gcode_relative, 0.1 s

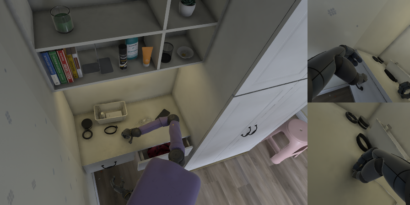R 520 -354 15, -2 0 -100, 99 -14 -2, 4, tips 17 29 106, 26 48 106, 7 48 106. L 400 -27 62, 54 -82 -21, -84 -55 0, 36, tips 17 -15 106, 26 -66 107, 7 -66 107. Camera 118 291 1688, 18 -53 -83, -89 -44 9

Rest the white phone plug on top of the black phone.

T1 G91 G1 X0.0 Y0.0 Z0.0 A0.0 B0.0 C0.0 S0.0
T1 M100 (thumb) 0.5 5.4 -3.3
T1 M100 (index) 0.0 -3.9 -2.4
T1 M100 (middle) 0.0 -1.9 -0.9
T2 G91 G1 X0.0 Y0.0 Z0.0 A0.0 B0.0 C0.0 S35.7
